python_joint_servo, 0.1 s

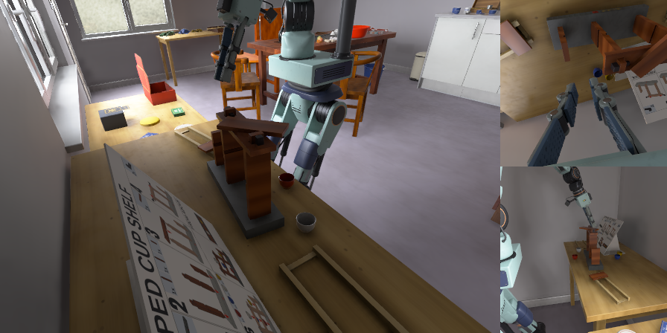R joints -53 13 -21 113 -8 28 40, 499 262 295, 45 11 -89, -2 99 12, 23. Torso joints 382. Base. Camera 812 893 459, -43 -73 -54, -84 54 -5
arm.servo_j([-0.920, 0.231, -0.372, 1.981, -0.143, 0.495, 0.699])
arm.gripper.move(0.023)
torso.move(0.382)
base.move(0.000, 0.000, 0.000)

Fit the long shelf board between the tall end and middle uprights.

arm.servo_j([-0.781, 0.220, -0.230, 2.073, -0.089, 0.249, 0.340])
